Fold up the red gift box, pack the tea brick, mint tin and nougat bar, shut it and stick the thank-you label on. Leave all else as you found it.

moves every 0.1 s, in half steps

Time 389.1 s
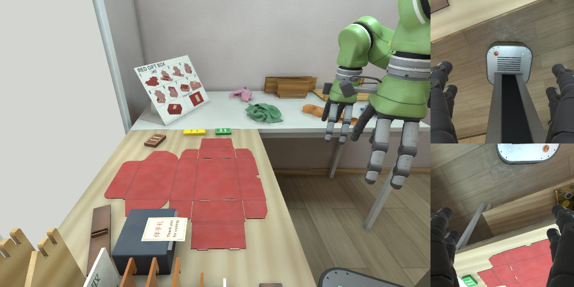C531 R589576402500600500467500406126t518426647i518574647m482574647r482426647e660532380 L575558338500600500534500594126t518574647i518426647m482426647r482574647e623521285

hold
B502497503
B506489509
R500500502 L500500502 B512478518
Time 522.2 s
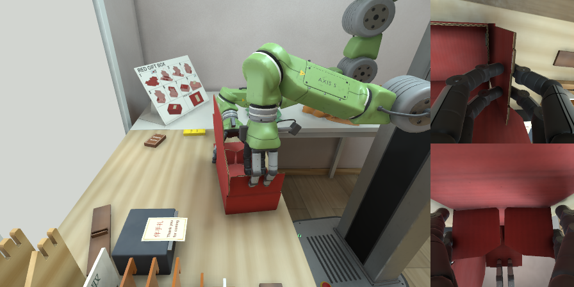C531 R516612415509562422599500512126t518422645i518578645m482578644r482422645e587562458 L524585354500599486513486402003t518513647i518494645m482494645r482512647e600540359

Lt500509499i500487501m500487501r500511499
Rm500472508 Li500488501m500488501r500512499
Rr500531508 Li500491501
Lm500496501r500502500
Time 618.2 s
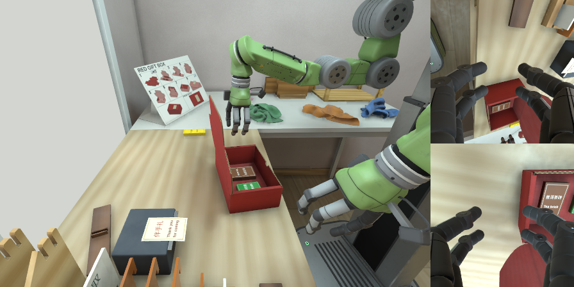C531 R516587430494600498519500402053t518466646i518535646m482534646r482465647e595542439 L547582320462590520408465483040t518528647i518472647m482472647r482528646e628567339

R456506600499502506500
R447508594499502508500
R440508589501504508500
R432510580501506506500
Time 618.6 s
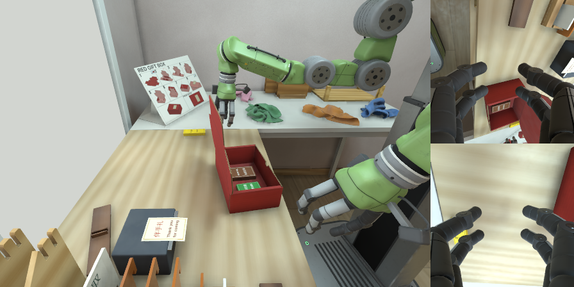C531 R504590450490599498517499401053t518466646i518535646m482534646r482465647e587544446 L547582320462590520408465483040t518528647i518472647m482472647r482528646e628567339

R424510574501508506500
R419510571501508506500
R417508569501508506500
R420508565501508506500
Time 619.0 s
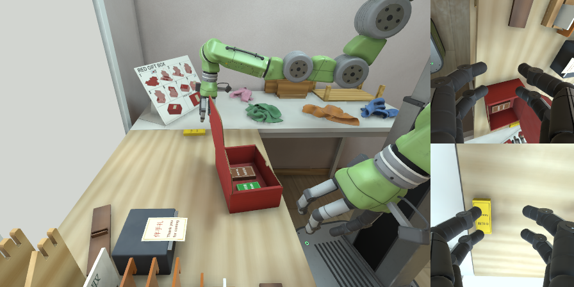C531 R486592466487599498511499401053t518466646i518535646m482534646r482465647e571540453 L547582320462590520408465483040t518528647i518472647m482472647r482528646e628567339

R427506560501508506500
R444504545501506506500
R463502528501504504500
R482500511501504504500
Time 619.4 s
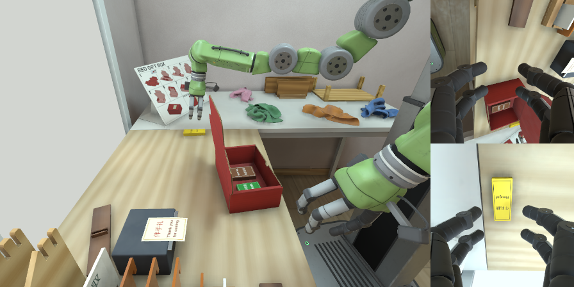C531 R475594475486599498507499400053t518466646i518535646m482534646r482465647e560534459 L547582320462590520408465483040t518528647i518472647m482472647r482528646e628567339

hold
hold
hold
hold
hold
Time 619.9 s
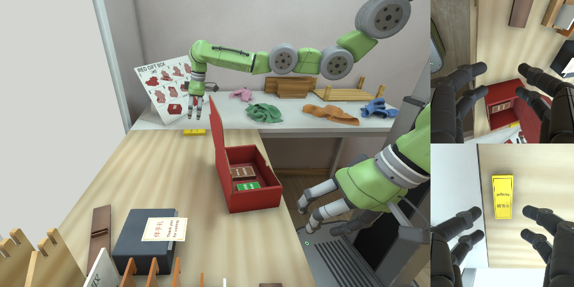C531 R474594475484599499506500400053t518466646i518535646m482534646r482465647e560535459 L547582320462590520408465483040t518528647i518472647m482472647r482528646e628567339

R503498496
hold
R503498496
hold
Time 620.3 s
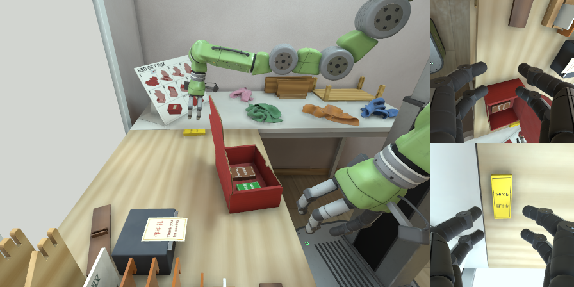C531 R474594474484599499506500400053t518466646i518535646m482534646r482465647e560535459 L547582320462590520408465483040t518528647i518472647m482472647r482528646e628567339

hold
hold
R504514501t500496500i500504500m500504500r500496500
R504532501
R504554501m500504500
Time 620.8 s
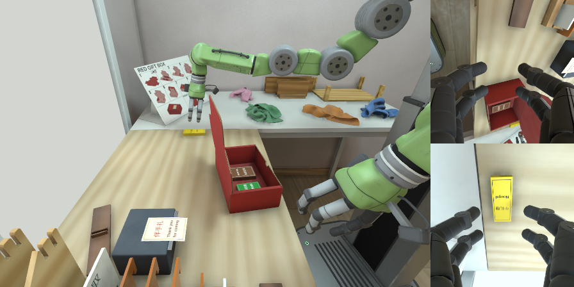C531 R475597474484599499507500400058t518463646i518537646m482537646r482462647e560536459 L547582320462590520408465483040t518528647i518472647m482472647r482528646e628567339

R502566500
R504568499500502500500t500499500
R502558498
R502540498
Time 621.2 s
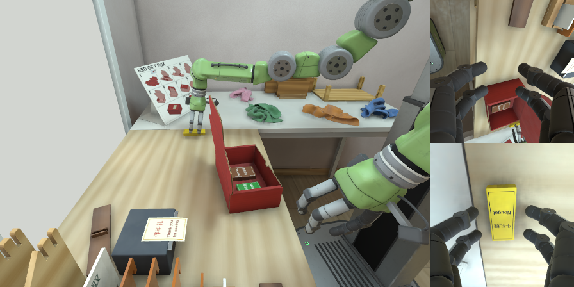C531 R475611474485599499506499400061t518461646i518538646m482539646r482461647e560541459 L547582320462590520408465483040t518528647i518472647m482472647r482528646e628567339

R502524500
R504510499
hold
hold
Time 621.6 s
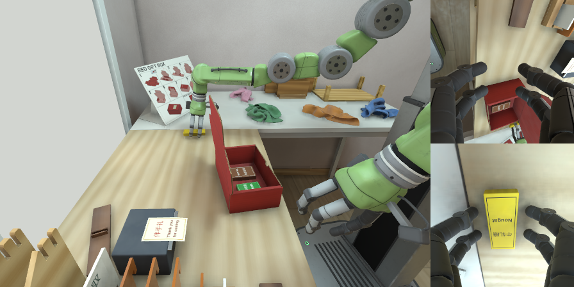C531 R475615474484599499506500400061t518461646i518538646m482539646r482461647e560542459 L547582320462590520408465483040t518528647i518472647m482472647r482528646e628567339

R502500500i500501501
hold
hold
Rt500503500i500497500m500497500r500503500
Rt500505500i500495500m500495500r500505500
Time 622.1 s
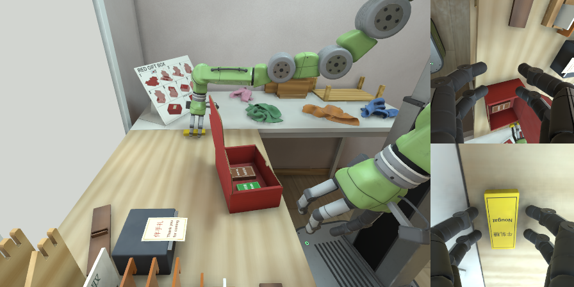C531 R475615474485599499506499400061t518461646i518539647m482539646r482461647e559542459 L547582320462590520408465483040t518528647i518472647m482472647r482528646e628567339

Rt500505500
Rt500505500i500495500m500495500r500505500
Rt500505500i500495500m500495500r500505500
Rt500505500i500495500m500495500r500505500
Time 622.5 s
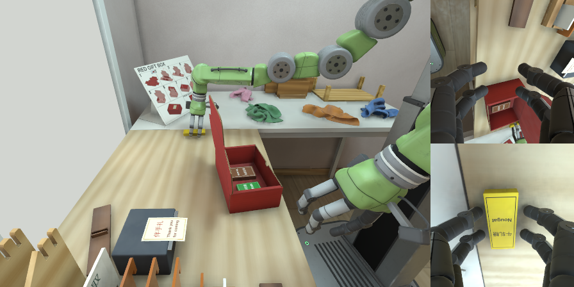C531 R475615474485599499506499400051t518468646i518536646m482533646r482467647e559542459 L547582320462590520408465483040t518528647i518472647m482472647r482528646e628567339

Rt500505500i500495500m500495500r500505500
Rt500505500i500495500m500495500r500505500
Rt500505500i500495500m500495500r500505500
Rt500505500i500495500m500496500r500505500
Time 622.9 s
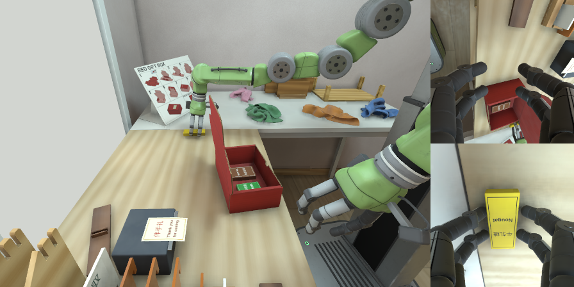C531 R475615474484599499506499400043t518473647i518533647m482528646r482472647e559542459 L547582320462590520408465483040t518528647i518472647m482472647r482528646e628567339

Rt500499500i500495500m500501500r500505500
Ri500495500r500500499
Rt500498500i500495500r500499500
Ri500495500
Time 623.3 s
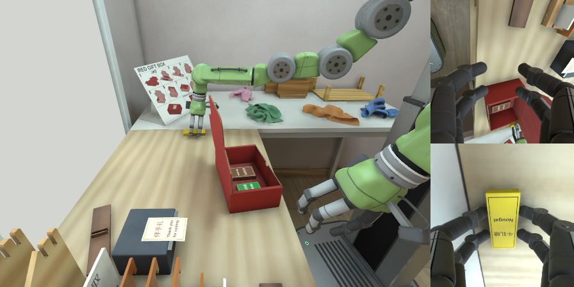C531 R475615474484599499506499400039t518473647i518529647m482529647r482474647e559542459 L547582320462590520408465483040t518528647i518472647m482472647r482528646e628567339

Ri500495500
Rt500502500i500498500m500498500r500503500
Rt500505499i500493498m500493499r500508498
Rt500509497i500488496m500488497r500513496
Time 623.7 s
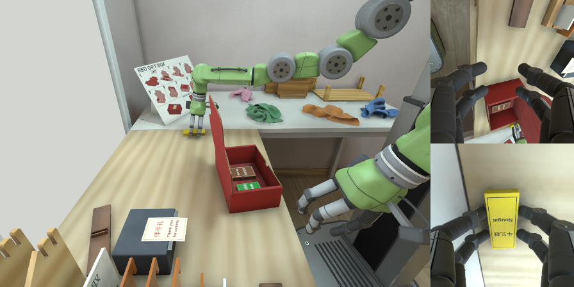C531 R475615474484599499506499400038t518474647i518528647m482528647r482474647e559542459 L547582320462590520408465483040t518528647i518472647m482472647r482528646e628567339

R504500501t500509497i500485496m500486496r500514496
R502492498r500513496
R502482498i500487497m500488497
R507460495t500505499i500492498m500492498r500508498
